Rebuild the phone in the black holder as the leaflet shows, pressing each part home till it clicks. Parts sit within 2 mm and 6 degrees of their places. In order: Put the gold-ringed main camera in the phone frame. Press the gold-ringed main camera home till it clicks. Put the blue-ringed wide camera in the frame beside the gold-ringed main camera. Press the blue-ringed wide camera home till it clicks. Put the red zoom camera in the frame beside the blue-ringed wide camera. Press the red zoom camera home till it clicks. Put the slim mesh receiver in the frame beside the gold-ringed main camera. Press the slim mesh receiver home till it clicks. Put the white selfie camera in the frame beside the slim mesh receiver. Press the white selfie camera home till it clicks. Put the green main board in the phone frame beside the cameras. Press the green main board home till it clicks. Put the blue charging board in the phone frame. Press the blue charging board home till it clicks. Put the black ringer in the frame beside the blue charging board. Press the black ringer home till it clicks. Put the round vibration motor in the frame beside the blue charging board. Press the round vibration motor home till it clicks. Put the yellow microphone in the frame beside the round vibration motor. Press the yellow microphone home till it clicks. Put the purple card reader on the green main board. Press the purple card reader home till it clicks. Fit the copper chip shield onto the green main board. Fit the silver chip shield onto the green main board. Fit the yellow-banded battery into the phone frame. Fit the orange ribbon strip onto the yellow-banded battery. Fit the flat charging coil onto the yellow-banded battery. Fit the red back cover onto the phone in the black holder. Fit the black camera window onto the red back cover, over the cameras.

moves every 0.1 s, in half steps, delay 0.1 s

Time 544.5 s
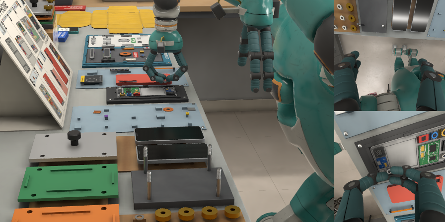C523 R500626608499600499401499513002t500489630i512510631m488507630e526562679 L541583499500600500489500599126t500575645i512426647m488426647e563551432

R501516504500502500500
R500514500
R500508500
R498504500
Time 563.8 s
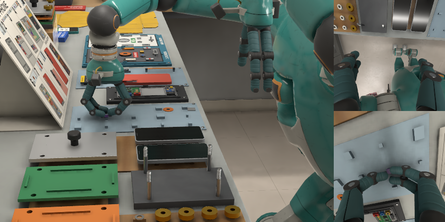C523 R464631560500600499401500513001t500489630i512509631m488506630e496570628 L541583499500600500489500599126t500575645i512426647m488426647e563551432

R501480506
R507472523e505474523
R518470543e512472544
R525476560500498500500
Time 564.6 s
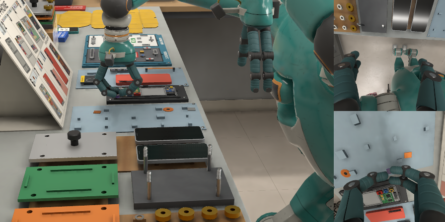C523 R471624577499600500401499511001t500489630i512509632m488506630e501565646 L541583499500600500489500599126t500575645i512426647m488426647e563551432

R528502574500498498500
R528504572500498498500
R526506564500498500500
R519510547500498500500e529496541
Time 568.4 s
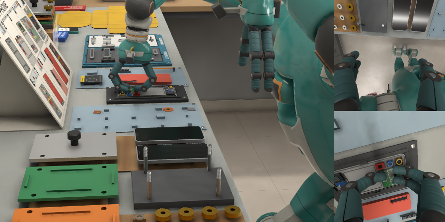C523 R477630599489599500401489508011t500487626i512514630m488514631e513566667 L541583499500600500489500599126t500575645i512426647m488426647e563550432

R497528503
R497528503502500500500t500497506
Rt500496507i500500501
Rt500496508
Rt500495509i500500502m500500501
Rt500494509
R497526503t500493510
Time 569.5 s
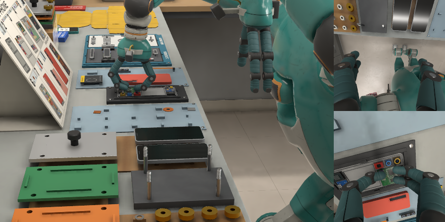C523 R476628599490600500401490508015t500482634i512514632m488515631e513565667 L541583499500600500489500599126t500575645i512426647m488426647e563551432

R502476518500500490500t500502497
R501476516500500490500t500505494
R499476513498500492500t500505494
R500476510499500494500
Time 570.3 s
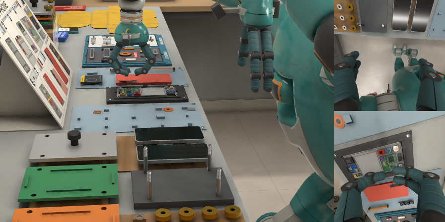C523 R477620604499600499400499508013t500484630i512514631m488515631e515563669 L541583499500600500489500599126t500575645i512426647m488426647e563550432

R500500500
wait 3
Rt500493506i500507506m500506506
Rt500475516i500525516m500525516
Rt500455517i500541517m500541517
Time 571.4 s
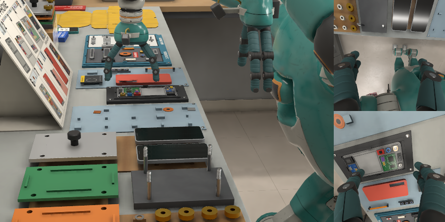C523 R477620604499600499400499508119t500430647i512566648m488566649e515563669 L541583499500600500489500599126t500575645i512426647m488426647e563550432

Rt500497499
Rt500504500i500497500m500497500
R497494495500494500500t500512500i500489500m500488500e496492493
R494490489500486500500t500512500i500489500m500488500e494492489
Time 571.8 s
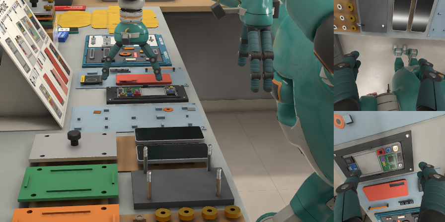C523 R477619604499600499400499507126t500428646i512571647m488571647e515563669 L541583499500600500489500599126t500575645i512426647m488426647e563550432

R488490482500476500500t500510499i500490499m500489499e488494482
R485494477500468498500t500507499i500490499m500489499
R484496473500466500500t500506500i500490500m500489500
R483498471500464500500t500505500i500489500m500488500
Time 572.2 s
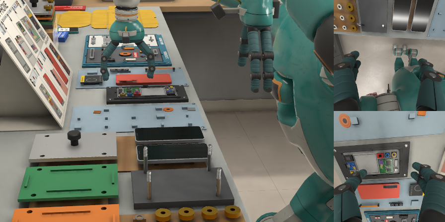C523 R474617599500600499401500488097t500441645i512556647m488555646e513561665 L541583499500600500489500599126t500575645i512426647m488426647e563550432

R482500473500464500500t500506500i500488500m500487500
R482500473500466500500t500508500i500489500m500488500
R484498473500466500500t500508500i500488500m500488500
R484498473500466500500t500509500i500488500m500488500
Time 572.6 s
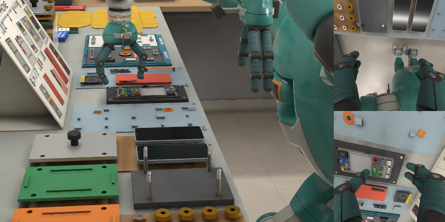C523 R470617593500600499408500461077t500448646i512543647m488541646e508563659 L541583499500600500489500599126t500575645i512426647m488426647e563550432

R484500473500466502500t500509500i500488500m500488500
R484500473500466502500t500509500i500488500m500488500
R482500473500464500500t500509500i500488500m500488500
R482500473500464500500t500512500i500488500m500488500
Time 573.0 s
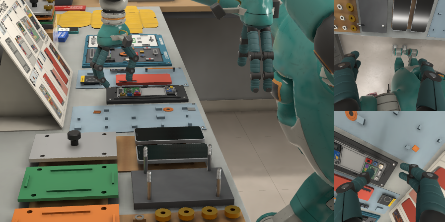C523 R466617587499600500421499438053t500459646i512530647m488527647e505564653 L541583499500600500489500599126t500575645i512426647m488426647e563550432

R484500473500466500500t500512500i500487500m500489500
R484500475500466500500t500512500i500494500m500495500e490498474
R484502473500466500500t500512500i500494500m500495500
R484500473500466500500t500512500i500496500
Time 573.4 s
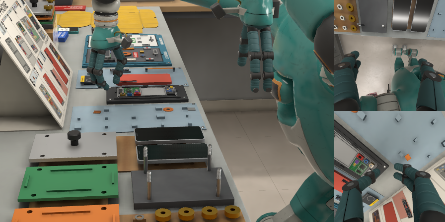C523 R463617581499600500441499420028t500472646i512518647m488517647e502565647 L541583499500600500489500599126t500575645i512426647m488426647e563550432

R482502473500466500500t500504499i500496499m500496499
R482502473498464500500t500515494i500486495m500487495
R484502473498464500500t500503500i500498500m500499500
R482504473500466502500t500512496i500492497m500493497
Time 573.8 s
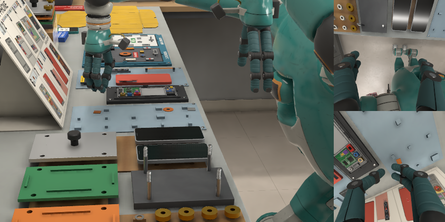C523 R459617575500600499464499407007t500485643i512510645m488509644e499566640 L541583499500600500489500599126t500575645i512426647m488426647e563550432

R482508473500466502500t500497503i500506502m500506503
R484510475500466500500t500498502m500505502
R487516480500474500500
R491522486500484500500
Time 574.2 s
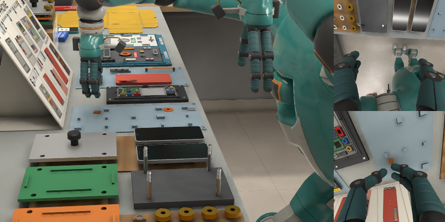C523 R455619570499600499489499401010t500486645i512512646m488512646e497568633 L541583499500600500489500599126t500575645i512426647m488426647e563550432

R496520493500492500500
R500512498
hold
R500502500
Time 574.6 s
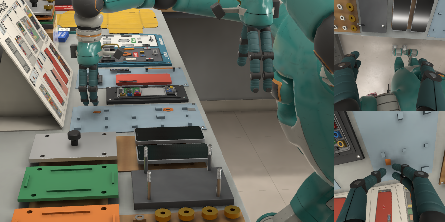C523 R454622568499600499495499400012t500485645i512514646m488514647e497570631 L541583499500600500489500599126t500575645i512426647m488426647e563550432

hold
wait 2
R513512501e502496510
R521522502
R514522499
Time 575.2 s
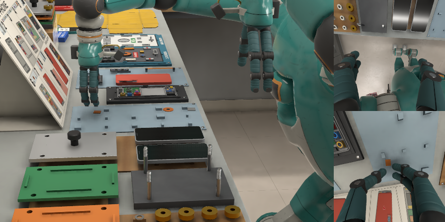C523 R455624568499600500494499400012t500485645i512514646m488514647e497570631 L541583499500600500489500599126t500575645i512426647m488426647e563550432

R506518499500502500500
R502512500
R500508500
R498506500
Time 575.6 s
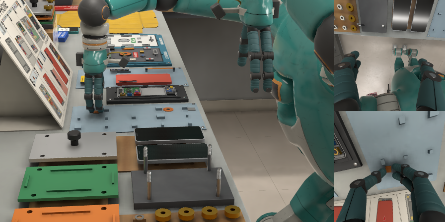C523 R457628568499600499494499400012t500485645i512514646m488514647e497571633 L541583499500600500489500599126t500575645i512426647m488426647e563550432

hold
R500502500
hold
hold
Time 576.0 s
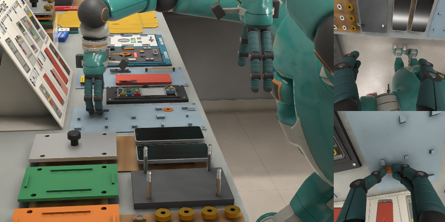C523 R457629568499600499494499400012t500485645i512514646m488514647e497572633 L541583499500600500489500599126t500575645i512426647m488426647e563550432

hold
Rt500505500i500496500m500495500
hold
Rt500505500i500495500m500495500
Rt500505500i500495500m500494500
Rt500505500i500495500m500494500
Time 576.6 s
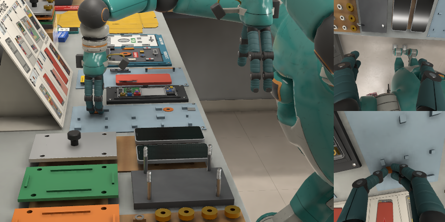C523 R457629568499600499494499400004t500489646i512511646m488510647e497572633 L541583499500600500489500599126t500575645i512426647m488426647e563550432

Rt500505500i500495500
Rt500502499i500498499m500498499
Rt500504497i500497498m500496497
Rt500506497i500496498m500494497
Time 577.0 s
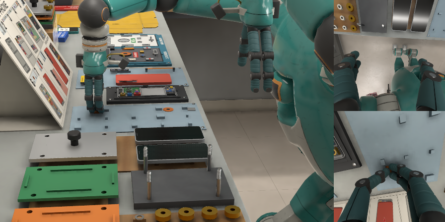C523 R457628568499600499494499400000t500493646i512507647m488507648e497572633 L541583499500600500489500599126t500575645i512426647m488426647e563550432

R500500500t500506497i500496498
hold
hold
R500490500
R501476504
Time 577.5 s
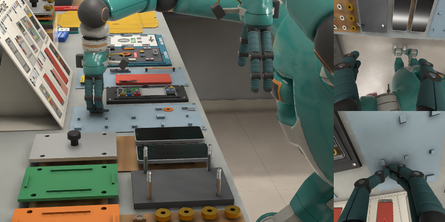C523 R457628568499600499494499400000t500493645i512507646m488507647e497572633 L541583499500600500489500599126t500575645i512426647m488426647e563550432

R508464517500498500500
R517462533500496500500
R523470550500494500500
R528484561500492500500
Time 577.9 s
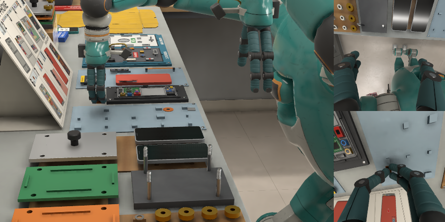C523 R459622572499600499495499400000t500493645i512507646m488507647e498569637 L541583499500600500489500599126t500575645i512426647m488426647e563550432

R531494567500490500500
R533498568500490500500e530492569
R533500568500492498500e533492568
R533502566500492498500e534494562
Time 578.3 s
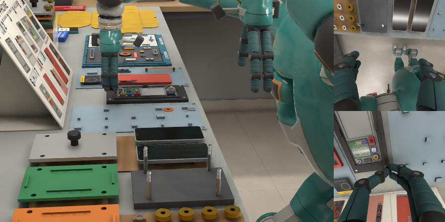C523 R466620586498600499502499400000t500493645i512507646m488507647e504567652 L541583499500600500489500599126t500575645i512426647m488426647e563550432

R531504565500492500500
R528508561502492500500
R522512544502494498500
R514514526
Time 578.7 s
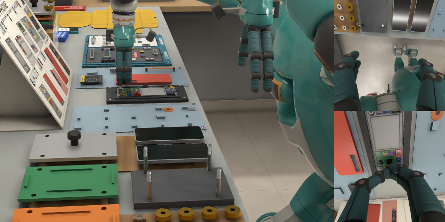C523 R473621601498600499508499400000t500493645i512507646m488507647e512566666 L541583499500600500489500599126t500575645i512426647m488426647e563550432

R505516511500498500500
R499516504
R500512500
R500508500
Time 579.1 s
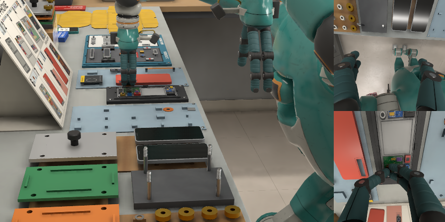C523 R474624604499600499510499400000t500493645i512507646m488507647e514567669 L541583499500600500489500599126t500575645i512426647m488426647e563550432

R500506500
hold
hold
hold
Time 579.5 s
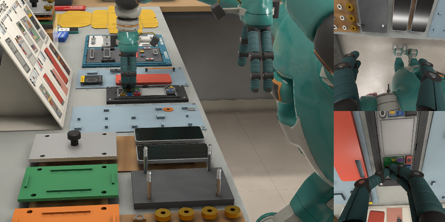C523 R474625604499600499510499400000t500493645i512507646m488507647e514568669 L541583499500600500489500599126t500575645i512426647m488426647e563550432

R500502500
R500506500
R500512500
R500518500
R500524500
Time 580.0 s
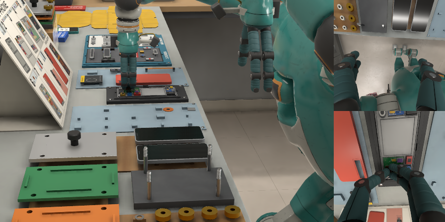C523 R474626604498600499510499400000t500492645i512507646m488506647e514568669 L541583499500600500489500599126t500575645i512426647m488426647e563550432

R500528502
R500530502
R500532502
hold
hold
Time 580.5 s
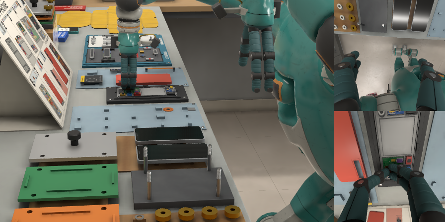C523 R474626604497600499510499400000t500492645i512506646m488506646e514568669 L541583499500600500489500599126t500575645i512426647m488426647e563550432

R500516502t500506498i500498499m500496498
R500502502t500501499i500502500m500501499
R500498502t500495500i500506501m500506500
R500496500t500493501i500507501m500508501
R500492500t500492501m500507501
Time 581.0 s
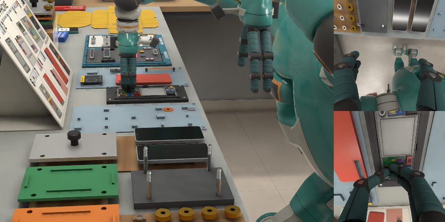C523 R474626604499600499510499400000t500492644i512508646m488507646e514568669 L541583499500600500489500599126t500575645i512426647m488426647e563551432

R502486500
R510480492500502500500t500498500i500502500
R524476480e498482492
R545480463500502500500
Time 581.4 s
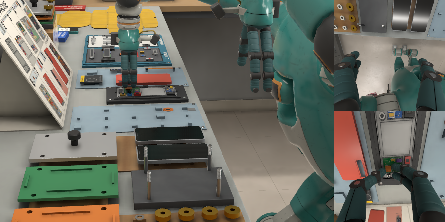C523 R475623604499600499509499400012t500484645i512514647m488514647e514567669 L541583499500600500489500599126t500575645i512426647m488426647e563550432

R565488451
R577496442500504500500
R582498437
R586500434500504498500
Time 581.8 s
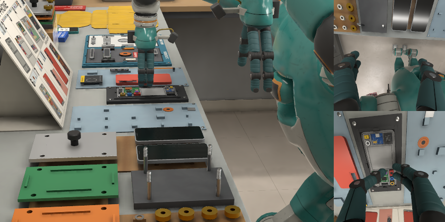C523 R489620594499600500507500400013t500484645i512514647m488514647e512565666 L541583499500600500489500599126t500575645i512426647m488426647e563550432

R584502434500504498500e473486451
R572502443e475486452
R560504454500502498500
R544508468
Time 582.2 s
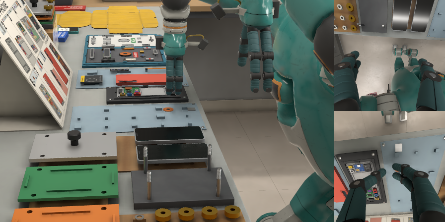C523 R507621580499600500505500400013t500484645i512514647m488514647e506562655 L541583499500600500489500599126t500575645i512426647m488426647e563550432

R528508479
R514508489498502500500
R503508495
R500506500
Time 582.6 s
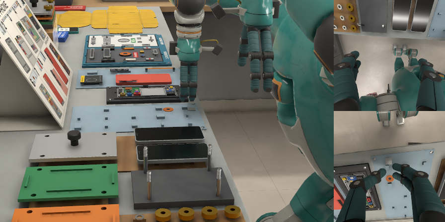C523 R514622575499600500504500400013t500484645i512514647m488514647e503563650 L541583499500600500489500599126t500575645i512426647m488426647e563550432

hold
hold
hold
R511514502500498500500
R521526502
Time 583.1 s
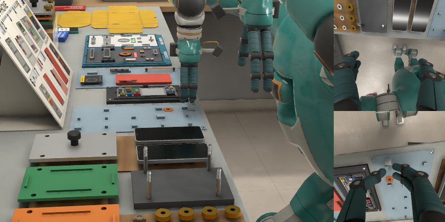C523 R514623575499600499503499400013t500484645i512514647m488514647e503563650 L541583499500600500489500599126t500575645i512426647m488426647e563550432

R516524500500498500500
R506516501
R500512500
R498508500
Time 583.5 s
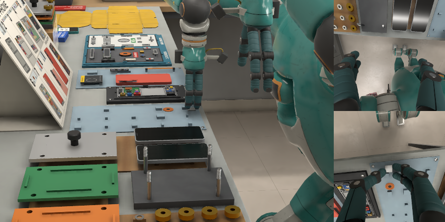C523 R517628575499600499505499400013t500484645i512514647m488514647e503566649 L541583499500600500489500599126t500575645i512426647m488426647e563550432

R500506500
hold
hold
hold
